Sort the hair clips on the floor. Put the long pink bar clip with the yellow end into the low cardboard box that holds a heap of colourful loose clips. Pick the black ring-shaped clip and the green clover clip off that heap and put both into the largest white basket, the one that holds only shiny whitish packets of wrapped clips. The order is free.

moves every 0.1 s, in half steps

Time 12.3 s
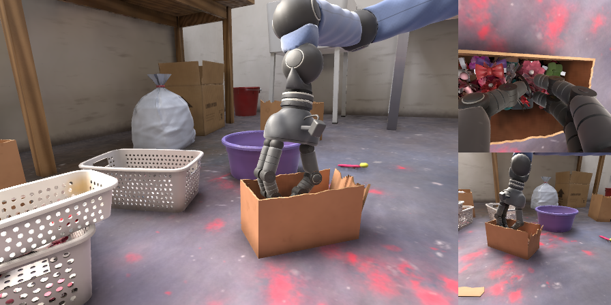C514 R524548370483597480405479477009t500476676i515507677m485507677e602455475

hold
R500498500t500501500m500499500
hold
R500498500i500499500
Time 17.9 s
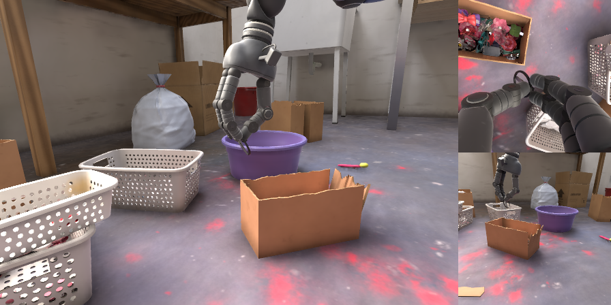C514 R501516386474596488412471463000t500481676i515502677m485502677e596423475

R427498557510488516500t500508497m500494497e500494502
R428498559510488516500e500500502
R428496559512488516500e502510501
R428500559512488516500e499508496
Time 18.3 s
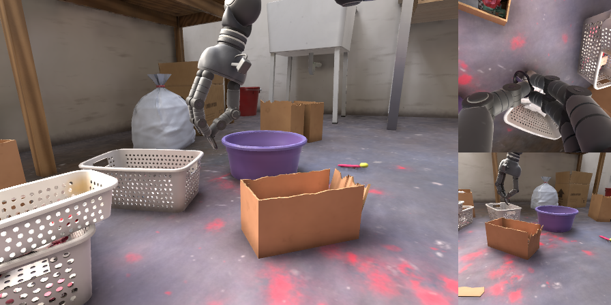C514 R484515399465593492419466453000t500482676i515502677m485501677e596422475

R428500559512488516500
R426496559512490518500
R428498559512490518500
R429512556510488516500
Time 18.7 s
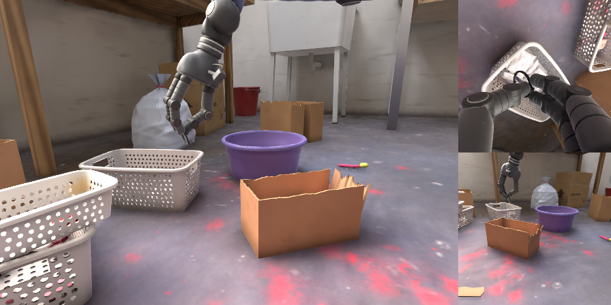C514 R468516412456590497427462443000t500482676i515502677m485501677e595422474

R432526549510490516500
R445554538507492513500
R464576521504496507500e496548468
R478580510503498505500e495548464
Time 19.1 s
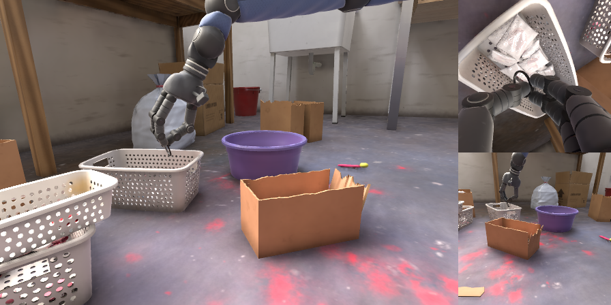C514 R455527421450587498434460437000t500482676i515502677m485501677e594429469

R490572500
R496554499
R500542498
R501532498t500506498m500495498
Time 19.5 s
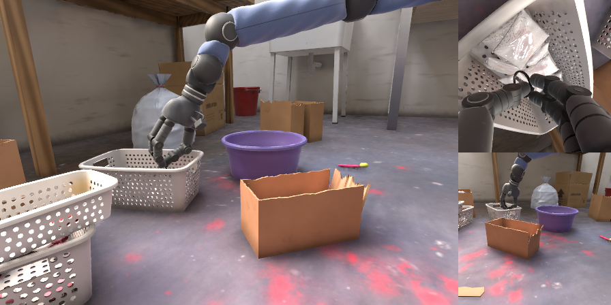C514 R453541421449586498435460436000t500482676i515502677m485501677e594436463

R502530501t500504499i500497499m500496498
R502518500
hold
Rt500505498i500496498
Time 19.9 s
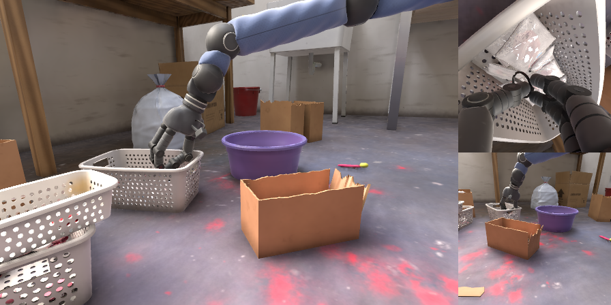C514 R453545421449586499435460436000t500482676i515502677m485502677e594439463

hold
hold
Rt500506498i500495498m500494497
Rm500493497
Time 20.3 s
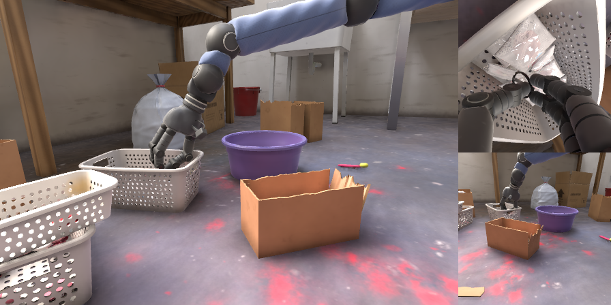C514 R453545421449586499435460436000t500482676i515502677m485502677e594439463

hold
Rt500503499i500498499m500497499
Rt500499500i500501500m500501500
Rt500498500i500502500m500502500
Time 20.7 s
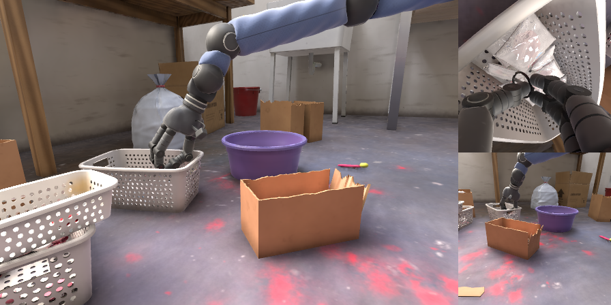C514 R453545421449586499435460436000t500482676i515502677m485503678e594439463

R500496500t500497500i500503500m500503500
R500496500t500496500i500504500m500503500
Rt500491500i500513500m500513500
Rt500493501i500515501m500516500
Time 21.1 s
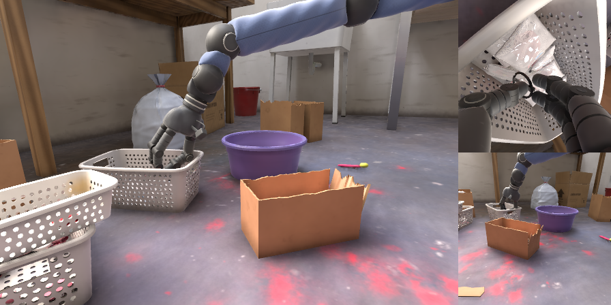C514 R453546421449586499435460436008t500477676i515507677m485508678e594439462

Rt500497501i500513501m500513500
Rt500502501
Rt500505500
hold
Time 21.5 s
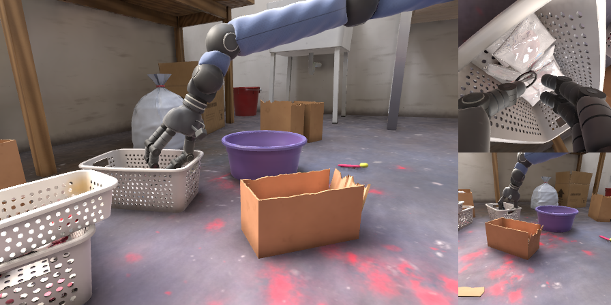C514 R453545421449586499435460436023t500475677i515520678m485520678e594439462

Rt500503500i500501500
hold
hold
hold
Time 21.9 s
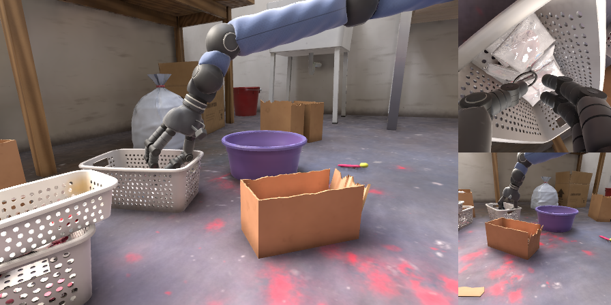C514 R453545421449586499435460436020t500478677i515520678m485521678e594439462

hold
hold
R502494500
hold
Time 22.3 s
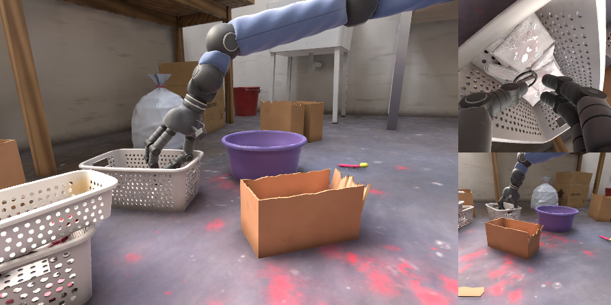C514 R453545421449586499435460436020t500478677i515520678m485521678e594439463

hold
hold
hold
hold
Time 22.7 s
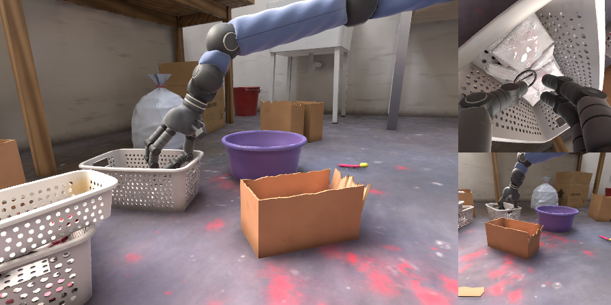C514 R453545421449586499435460436020t500478677i515520678m485521678e594439463

hold
hold
hold
hold
hold
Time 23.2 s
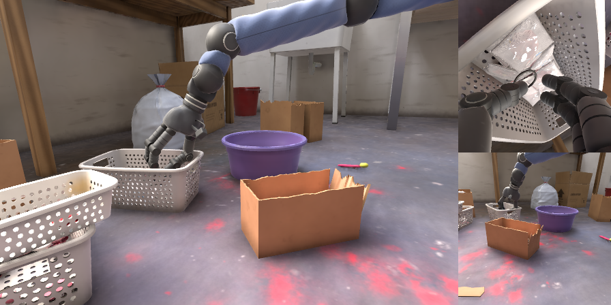C514 R453545421449586499435460436020t500478677i515520678m485521678e594439463

hold
hold
hold
hold
hold
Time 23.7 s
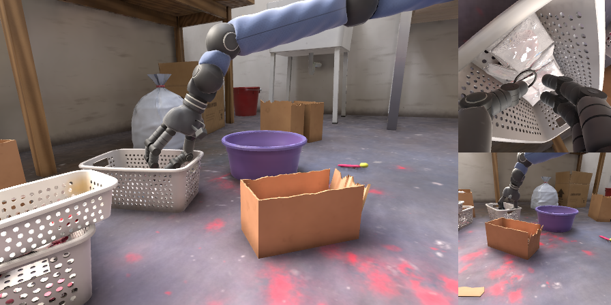C514 R453545421449586499435460436020t500478677i515520678m485521678e594439463

hold
hold
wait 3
R504470499
R508442498
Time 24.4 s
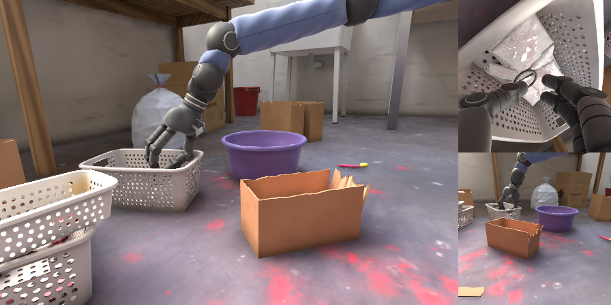C514 R454544421449586499435460436020t500478677i515520678m485521678e594438464

R512416497498502500500e500458527
R520410491496504499500
R534410477489508497500
R548424462480512495500t500503500i500497500m500497500
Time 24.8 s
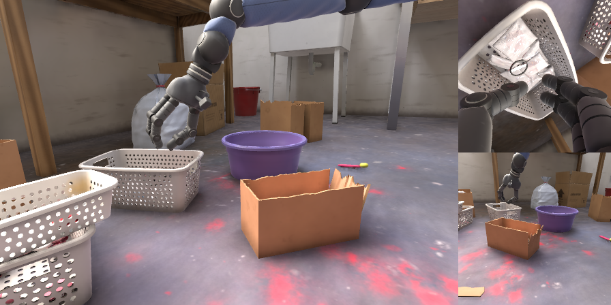C514 R458525418449586497433457440020t500478677i515521678m485521678e596428474

R558450451473514492500t500503499i500497499m500499500
R563478448471516491500t500502500i500497500m500498500e516512539
R564494443471518491500t500503499i500497499m500499500e517518537
R564498441469518493500t500506499i500495499m500496499
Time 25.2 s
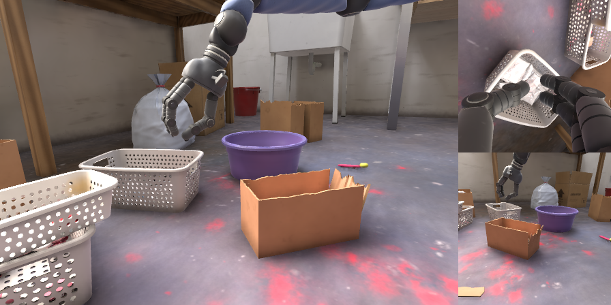C514 R472518407452586485424450458015t500481676i515517678m485519678e600428484

R564500441469518491500t500501500i500499500m500499500
R564500443469518491500t500498501i500501501
R564500441469518491500t500497501
R564502441469518491500e522536532
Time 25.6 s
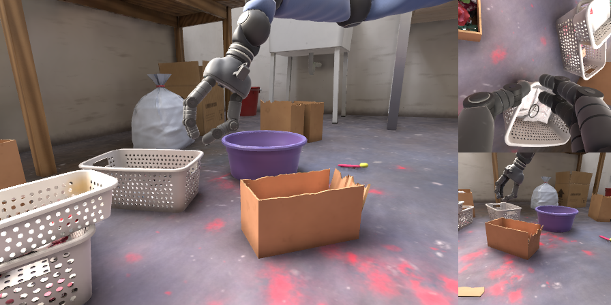C514 R486518394453584473417448481013t500482676i515517678m485517678e604436492

R566502441469518493500i500501500e522534530
R562502444469516493500e524536531
R562502444468516493500
R564502443469518491500
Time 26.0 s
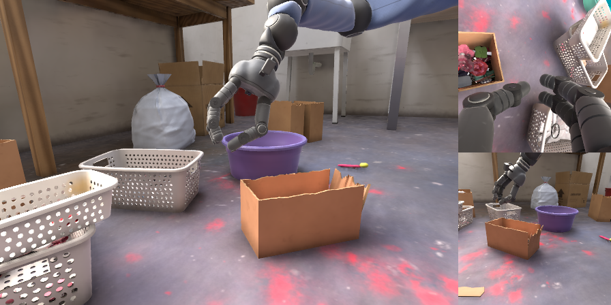C514 R500519381453579460413451505013t500482676i515517678m485517678e609443499

R564500441469518493500
R562504444469518493500
R561518448469516493500e525546517
R556530449474514494500
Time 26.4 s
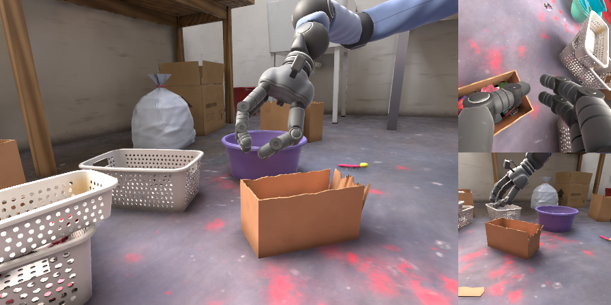C514 R514521368451572450413460528014t500482676i515517678m485517678e614452503

R536542469483508498500
R517548486492504500500
R505530497
R502508500
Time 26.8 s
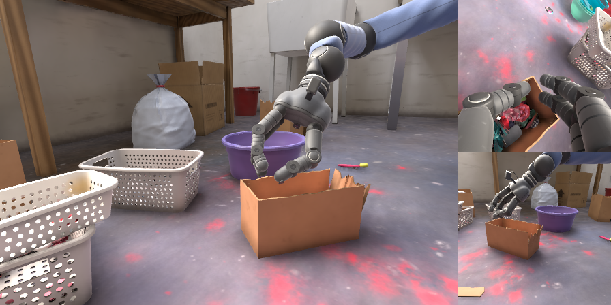C514 R519530363450568447414464535014t500482676i515517678m485517678e617460503

hold
hold
R500518500
R500540500
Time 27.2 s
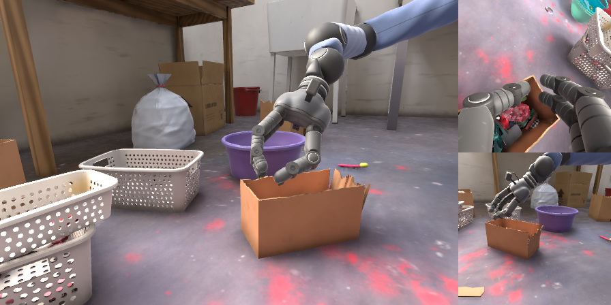C514 R518532364450568447414463535014t500482676i515517678m485517678e618461503

R500550500e504522493
R498550500e504520493
R500548502e506526492
R502542500e506526492
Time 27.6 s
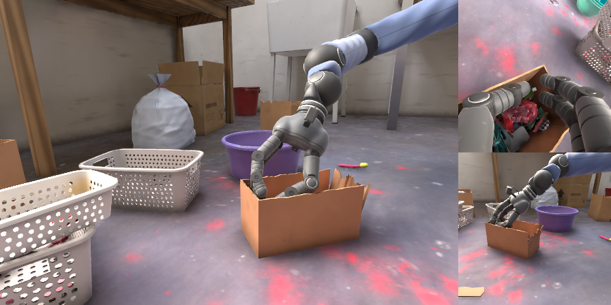C514 R518543363450568447414464535014t500482676i515517678m485517678e619465502

R500532500e502516493
R502520500
R502514500
R500514498
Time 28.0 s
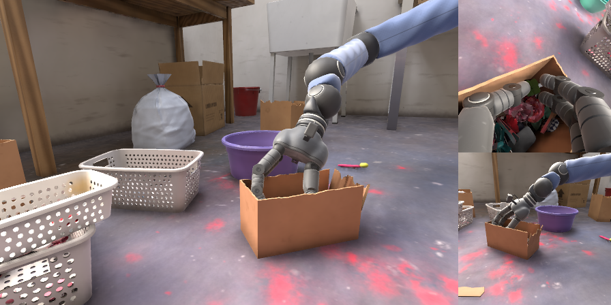C514 R518549363450568447414463535013t500482676i515517678m485517678e619468501

R500514500
R500514502t500499500
hold
hold
